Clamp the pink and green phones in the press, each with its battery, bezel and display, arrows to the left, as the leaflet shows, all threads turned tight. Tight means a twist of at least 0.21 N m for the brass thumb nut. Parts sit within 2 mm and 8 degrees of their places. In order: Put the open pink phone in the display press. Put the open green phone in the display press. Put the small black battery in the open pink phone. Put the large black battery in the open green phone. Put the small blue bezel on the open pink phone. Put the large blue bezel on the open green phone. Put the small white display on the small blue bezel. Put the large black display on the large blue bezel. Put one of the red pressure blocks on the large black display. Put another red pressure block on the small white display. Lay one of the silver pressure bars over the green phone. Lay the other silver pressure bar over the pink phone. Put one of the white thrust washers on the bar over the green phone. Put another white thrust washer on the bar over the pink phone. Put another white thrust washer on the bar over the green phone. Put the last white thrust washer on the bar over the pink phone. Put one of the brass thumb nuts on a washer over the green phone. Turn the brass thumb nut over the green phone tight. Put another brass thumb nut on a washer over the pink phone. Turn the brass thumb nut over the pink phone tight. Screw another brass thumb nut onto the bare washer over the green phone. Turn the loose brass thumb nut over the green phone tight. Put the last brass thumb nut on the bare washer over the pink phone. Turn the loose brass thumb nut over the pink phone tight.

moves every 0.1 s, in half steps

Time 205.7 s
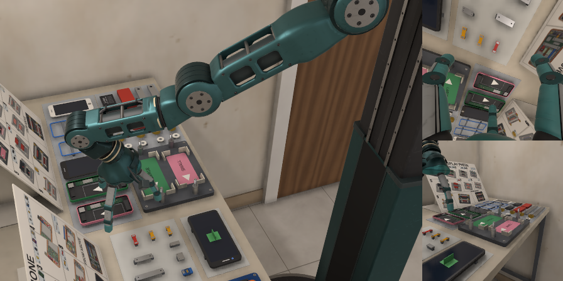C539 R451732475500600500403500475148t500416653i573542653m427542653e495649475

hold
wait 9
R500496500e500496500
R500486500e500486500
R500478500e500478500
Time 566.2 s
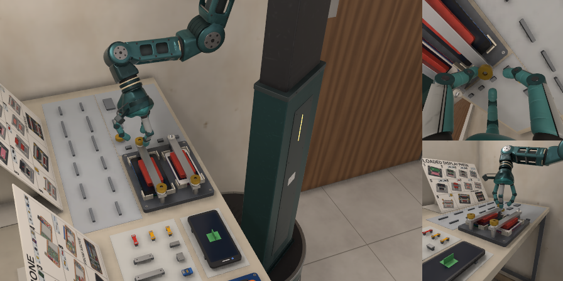C539 R450740548501600500436501576048t500463654i526515652m474515652e497679591

R519500432500496503500t500508498
R569502472502496501500t500503500
R554500511t500501500
R498496536497500500500t500499500m508495498
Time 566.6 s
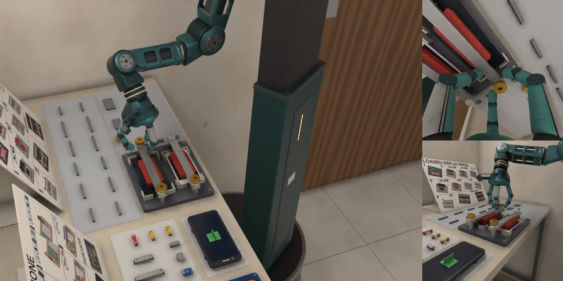C539 R456740541500600501433499574045t500471652i526515652m472516652e500680590

R479498532t500499500m502499500
R486502512
hold
hold
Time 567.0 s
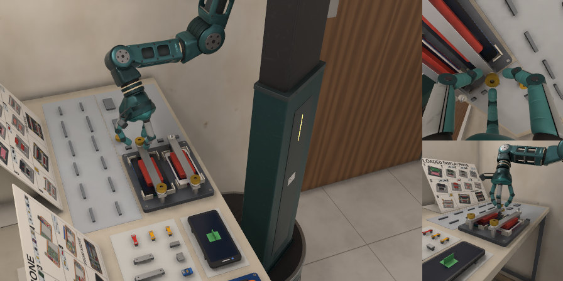C539 R453740545500600500433501574044t500470652i526515652m474515652e499680591

Rt500502500i498499500m502499500
Rt500504500i496498500m504498500
Rt500504500m504498500
Rt500504500i496498500m504498500
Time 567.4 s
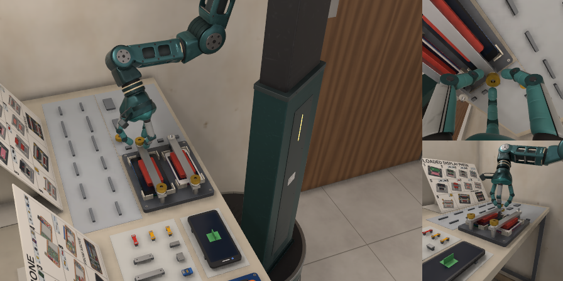C539 R454740545500600500433500574037t500473652i523513652m477514652e499680591

Rt500504500i496498500m504498500
Rt500504500i496498500m504498500
R500500500t500504500i496498500m504498500
Rt500504500i496498500m504498500
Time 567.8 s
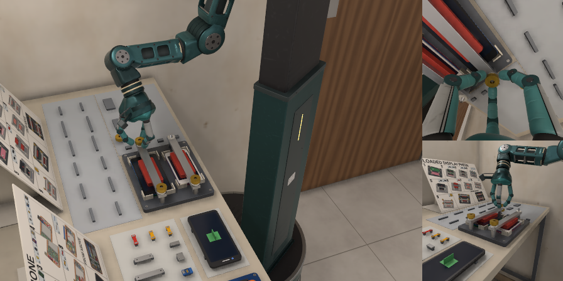C539 R453740545500600500433500574027t500478652i519511652m481511652e499680591

Rt500504500i496498500m504498500
Rt500499500i501500500m504497500
Rt500504498i494497497m506497497
Rt500514493i483490490m517490490
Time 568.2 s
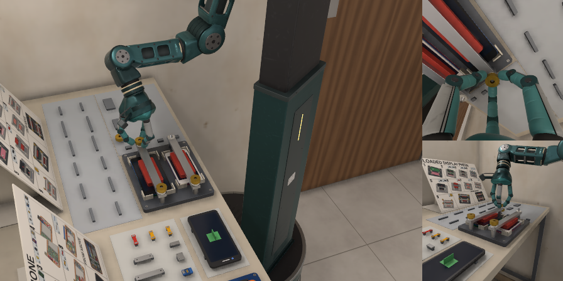C539 R453740545500600500433500574024t500479652i518510652m483510653e499680591

Rt500519491i477486486m522487486
Ri478487487
hold
hold
R500500500i479488488
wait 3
R500502500
hold
hold
Rt500519490i477486485m524486484
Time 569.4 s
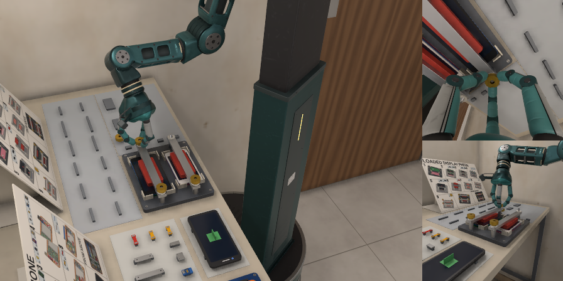C539 R453740545500600500433500574021t500481652i516509652m484509652e499680591

R500502500500506500500t500517492i480488488m521487487
R500502500500528500500t500519490i477486485m524485484
R500502500500552500500t500518491i478487486m523486485
R500502500500574500500t500520490i475485484m525485483
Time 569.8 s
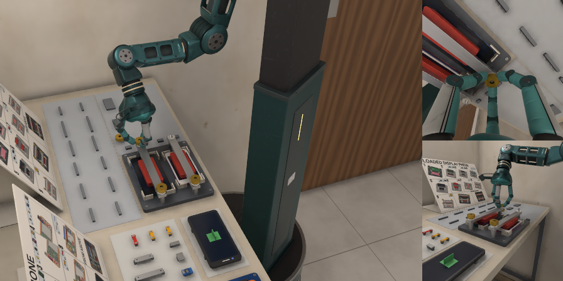C539 R453741545500600500449500586020t500481652i515509651m484509652e501680592

R501502498500586500500t500523488i474484482m528483480
R501502498500592500500t500525486i473484481m528483479
R501500498499590502500i474484481m528483479
R500500497499572502500i474484481m528483479
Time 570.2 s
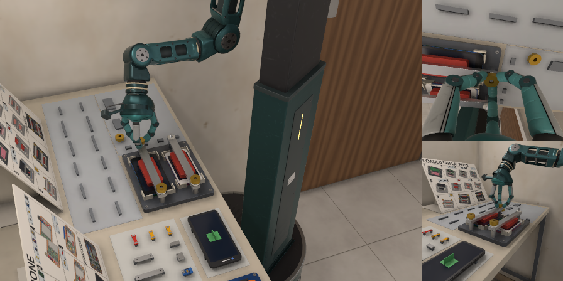C539 R453741545501600500509500600019t500480652i515508651m485509651e511682597

R498500496499548502500
R497500498499526502500i473483481m527483480
R496500499i471482480m527483480
Rt500523487i471482479m527483480
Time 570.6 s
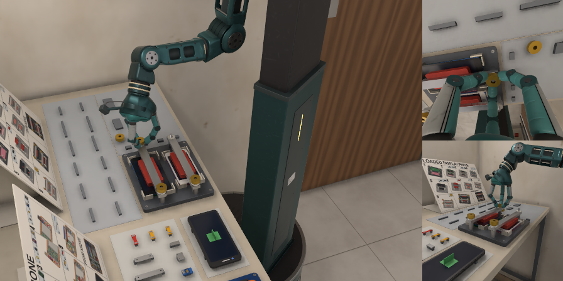C539 R454741545500600500530500595019t500482651i517510652m486508651e514683598

Ri471482479m527483480
Rt500517491i477486486m521487486
Rt500506497i492495496m508495496
Rt500499500i500500501m499500500
Rt500499500i501500500
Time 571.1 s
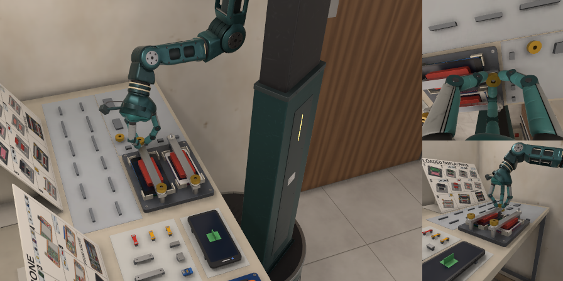C539 R454740545500600499530501595022t500481651i518510652m484509651e514683598

Rt500499500i501501500m499501500
Rt500498499i502501499m499500499
Rt500495500i505503500m495503500
Rt500493500m494504500
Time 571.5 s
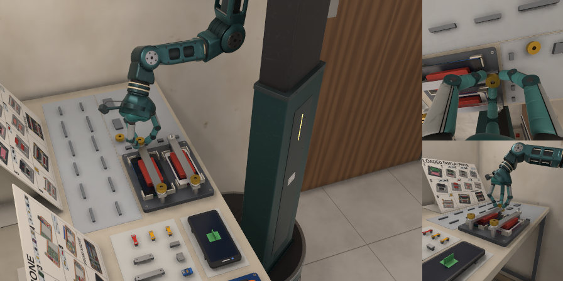C539 R453741545500600499531501595028t500477651i520512652m481511651e514683599

Rt500495501m493504501
Rm497502501
hold
hold
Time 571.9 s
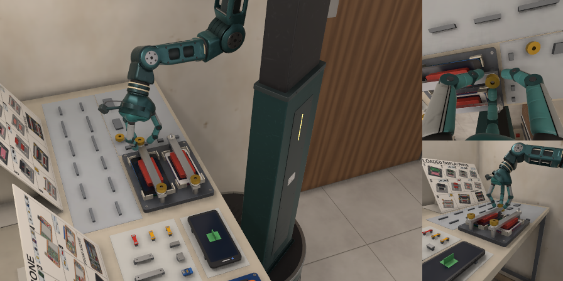C539 R453741545500600499531501595039t500472652i524514652m476514653e514683598

R498482503
R493466510503498500500
R474472528500494500500
R453488550500488500500
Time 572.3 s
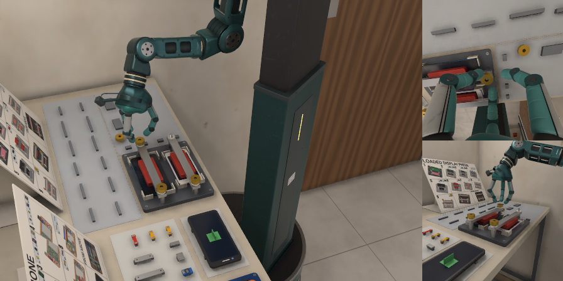C539 R449736549500600499528501596038t500472652i524514652m476514653e512683598

R437506567501482498500
R432520574501480498500
R444542561500484500500
R465556536500490500500
